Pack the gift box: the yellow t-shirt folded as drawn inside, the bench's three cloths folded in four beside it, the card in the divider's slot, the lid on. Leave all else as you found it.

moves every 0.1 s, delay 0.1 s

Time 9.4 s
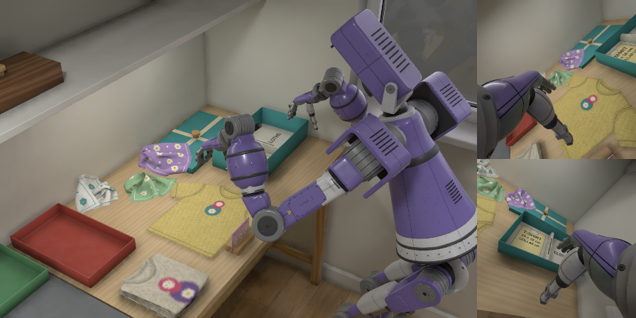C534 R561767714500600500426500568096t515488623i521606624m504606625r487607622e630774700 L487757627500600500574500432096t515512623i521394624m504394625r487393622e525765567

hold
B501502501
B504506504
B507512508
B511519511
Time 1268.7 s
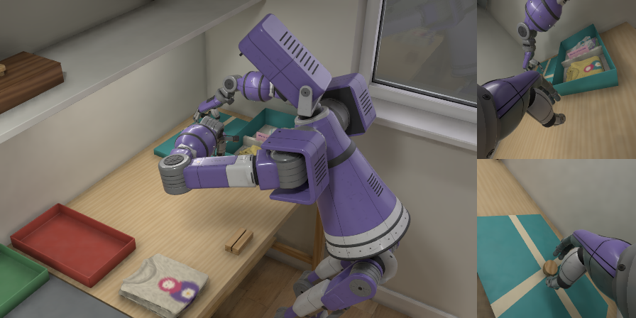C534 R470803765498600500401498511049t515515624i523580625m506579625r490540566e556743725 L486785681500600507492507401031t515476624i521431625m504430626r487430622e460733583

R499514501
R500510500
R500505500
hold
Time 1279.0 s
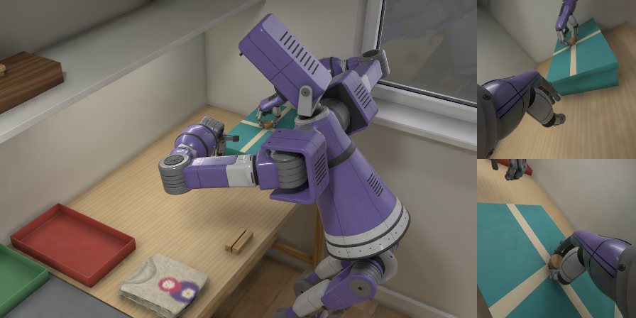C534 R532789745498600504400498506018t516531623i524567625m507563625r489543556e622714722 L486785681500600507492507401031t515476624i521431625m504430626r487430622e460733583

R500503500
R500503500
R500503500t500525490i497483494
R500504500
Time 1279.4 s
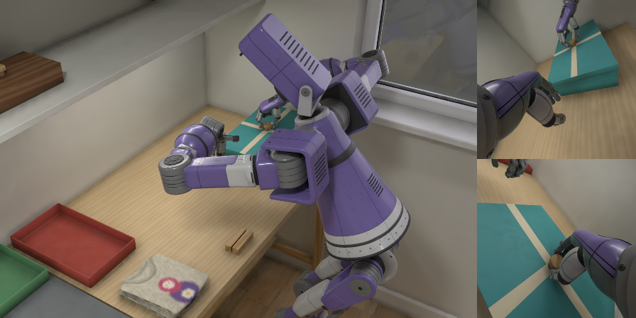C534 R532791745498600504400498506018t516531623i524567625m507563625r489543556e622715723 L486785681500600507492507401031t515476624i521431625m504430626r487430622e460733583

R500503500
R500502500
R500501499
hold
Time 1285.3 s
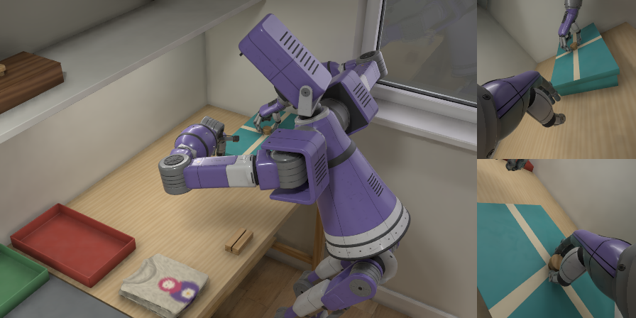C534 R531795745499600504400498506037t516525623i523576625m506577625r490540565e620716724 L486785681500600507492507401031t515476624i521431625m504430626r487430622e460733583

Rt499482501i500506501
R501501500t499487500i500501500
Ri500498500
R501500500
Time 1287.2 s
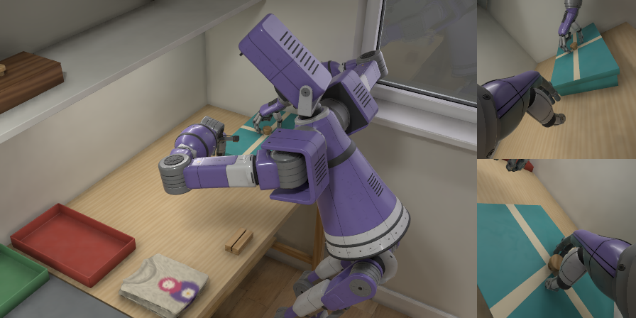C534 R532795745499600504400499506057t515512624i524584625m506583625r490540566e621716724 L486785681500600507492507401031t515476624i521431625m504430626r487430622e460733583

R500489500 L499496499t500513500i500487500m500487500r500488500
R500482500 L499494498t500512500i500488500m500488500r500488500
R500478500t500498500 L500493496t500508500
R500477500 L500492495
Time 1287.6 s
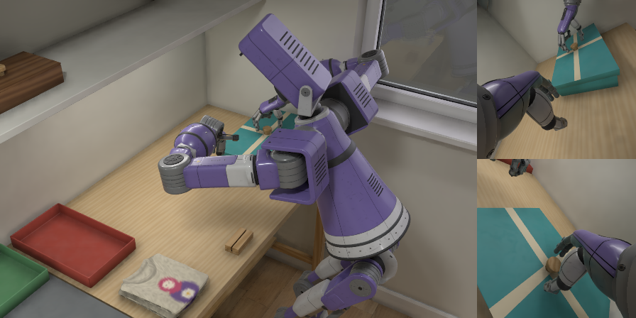C534 R532790745499600504400498506068t515505624i524588625m506589625r490540566e622715723 L486783681500600507492507401054t515487624i521419625m504418626r487419622e460732582

R500477499 L499491493
R499478498 L499490492500499500500
R498479497e505500497 L500490491500498500500
R497480493 L499489490500498500500
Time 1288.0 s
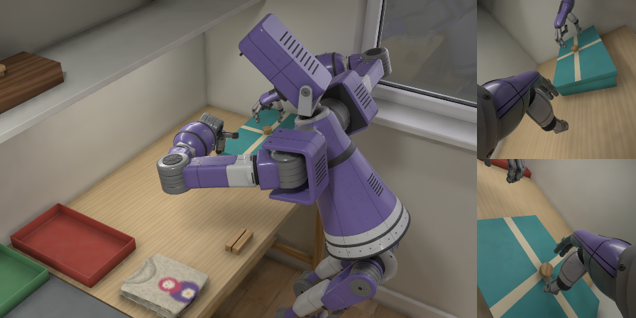C534 R532781745499600504400498506070t515504624i524589625m506589625r490540566e624712721 L486779678500600507493507401060t515491624i521416625m504416626r487416622e459731580

R496482488 L499489488500498499500
R494483483 L499488486500498499500
R493484480 L499489484500497500500
R492486478 L499489484
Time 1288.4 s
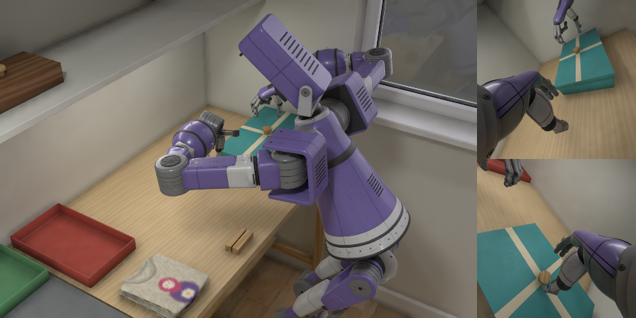C534 R530773740499600504400499506070t515504624i524589625m506589625r490540566e625712720 L486775673501600507496507400060t515491624i521416625m504416626r487415622e458729575

R492488479 L499489485500498500500
R493491482 L500491487
R495494487 L500494490499499500500
R497498493499499500500 L500497495
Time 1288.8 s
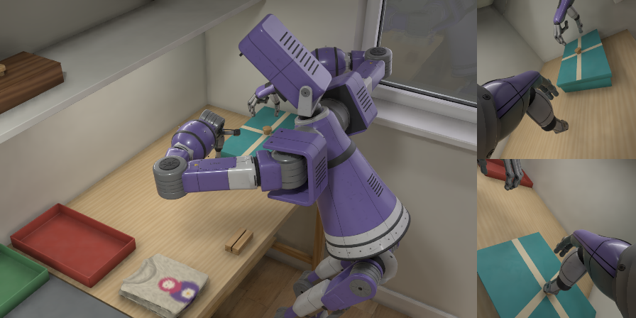C534 R527768733499600504400499506070t515504624i524589625m506589625r490540566e625712721 L485771667500600508499508400060t515491624i521416625m504416626r487415622e458726569

L500499499
L500500500
R500500499
hold
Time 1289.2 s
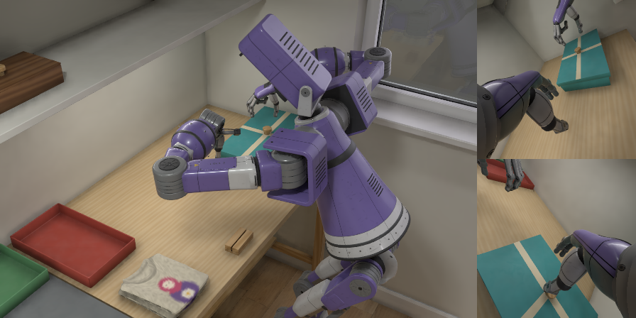C534 R526767730499600503400499506070t515504624i524589625m506589625r490540566e624712721 L485769665500600507499507400060t515491624i521416625m504416626r487415622e458726568

hold
hold
hold
hold
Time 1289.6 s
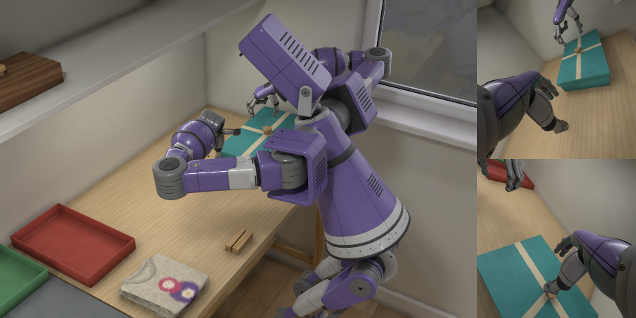C534 R526767730499600503400499506070t515504624i524589625m506589625r490540566e625712721 L485769665500600507499507400060t515491624i521416625m504416626r487415622e458726568

hold
hold
hold
hold
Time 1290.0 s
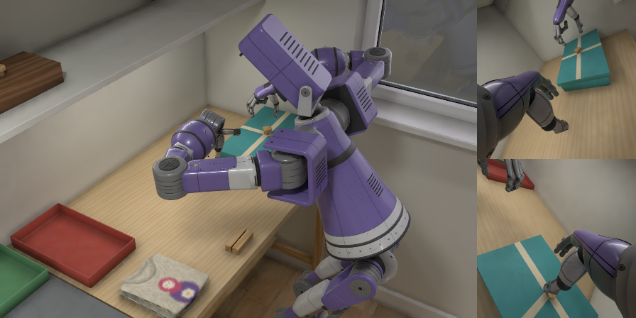C534 R526767730499600503400499506070t515504624i524589625m506589625r490540566e625712721 L485769665500600507499507400060t515491624i521416625m504416626r487415622e458726568

done
